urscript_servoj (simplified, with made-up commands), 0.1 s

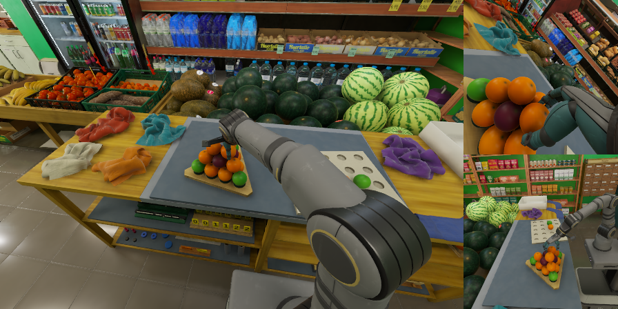R joints -33 9 1 95 -22 40 34, 489 250 149, 5 1 -100, 98 21 5, 54, tips 12 5 104, 18 72 105, 3 71 105. Torso joints 381. Base. Camera 21 171 577, 72 10 -69, 14 -99 0
servoj([-0.5807, 0.1533, 0.0093, 1.6647, -0.3817, 0.6986, 0.5978])
rq_move(84)
set_thumb([0.012, 0.005, 0.104])
set_index([0.018, 0.072, 0.105])
set_middle([0.003, 0.071, 0.105])
set_torso([0.381])
set_base([0.000, 0.000, 0.0000])

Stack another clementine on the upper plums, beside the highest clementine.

servoj([-0.5770, 0.1445, 0.0114, 1.6477, -0.3697, 0.7220, 0.5809])
rq_move(34)
set_thumb([0.013, -0.003, 0.104])
set_index([0.018, 0.081, 0.105])
set_middle([0.003, 0.081, 0.105])
